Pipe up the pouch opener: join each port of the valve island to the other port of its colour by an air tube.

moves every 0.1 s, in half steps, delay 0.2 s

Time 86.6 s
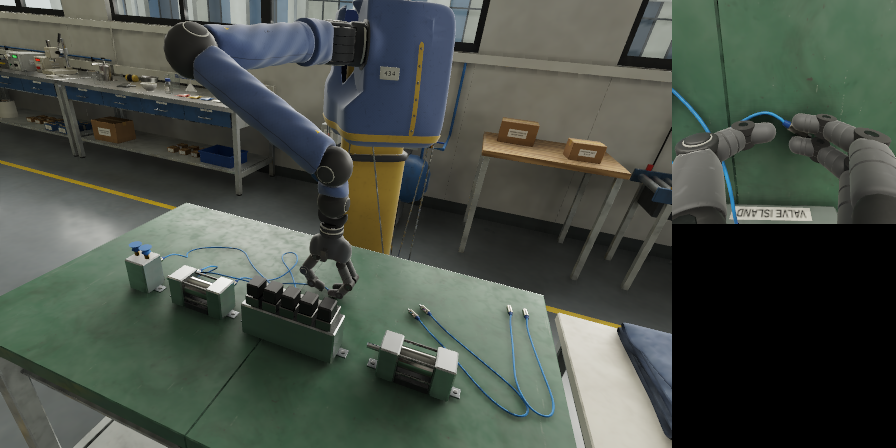C527 R504655449501600500594499465022t500477659i515521660m485520660e416514484

hold
hold
hold
hold
R501494501
R501488501501500501500
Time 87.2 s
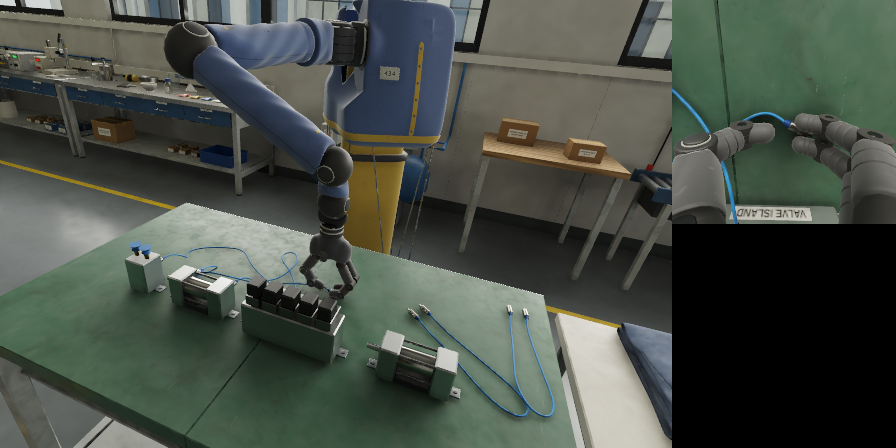C527 R504655449501600500594499465022t500478659i515522660m485521660e416514484

R503474500
R504460499
R506454498500480500500
R510454494500450500500e506470495
R512460489500434500500e512464489
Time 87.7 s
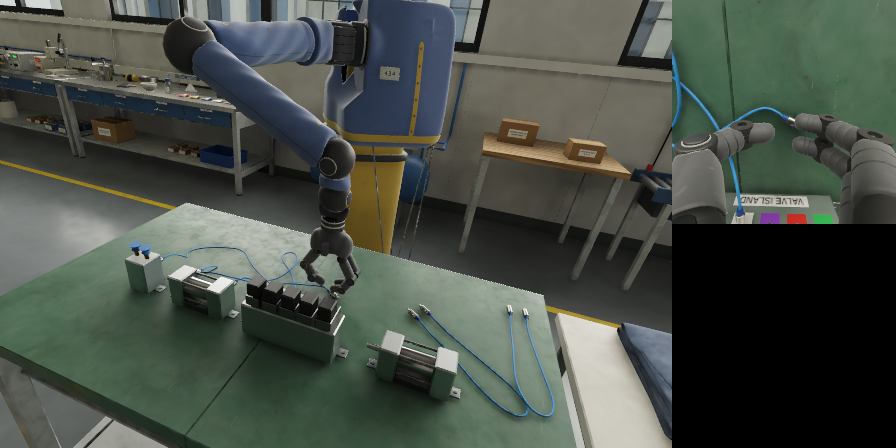C527 R504648448500600500595500470022t500478659i515522660m485521660e416511484

R512468487500432500500e515470490
R511474488500440500500e512480492
R508476491500454500500e509486495
R507482496500474500500e509488495
R504490499499490501500e503494497
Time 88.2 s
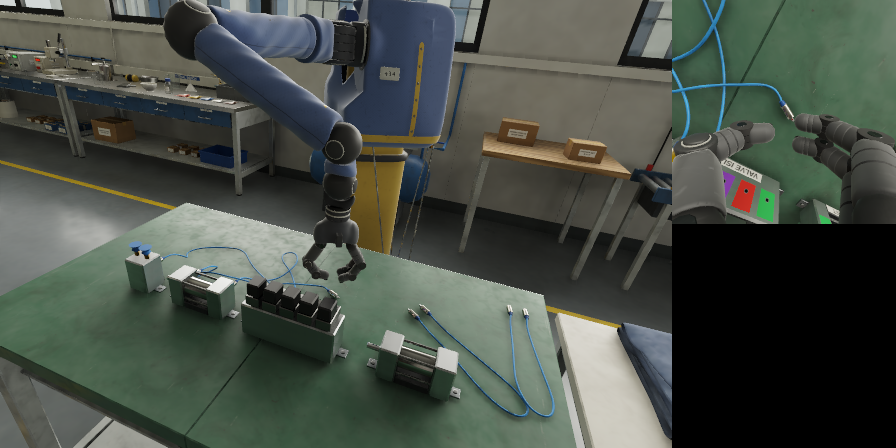C527 R507640445500600501596499527022t500478659i515522660m485521660e419503482

hold
hold
R501500504500500500500
R499508508501492499500
R499520514504482496500
